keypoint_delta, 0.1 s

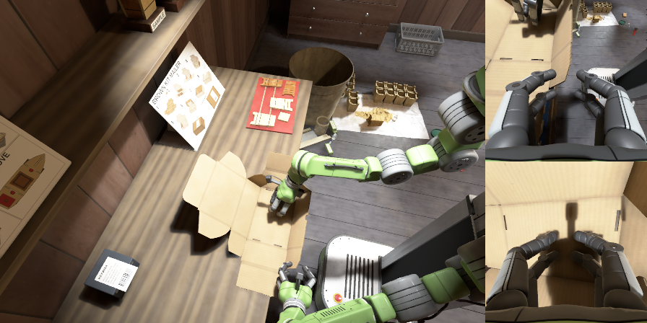R 98 972 452, -33 93 -15, 24 24 94, 24, tips 18 -20 146, 18 19 147, -18 15 145, -18 -20 147. L 145 946 208, 19 64 74, 97 0 -26, 30, tips 19 23 147, 18 -23 147, -18 -23 147, -18 23 147. Base. Camera 996, -2 83 56, 100 3 0

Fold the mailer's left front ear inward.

R501514499499498494501501503t500500500i500500500m500522508r500500500 L498500501501501499501501499t500500500i500500500m500500501r500500500 B500500500
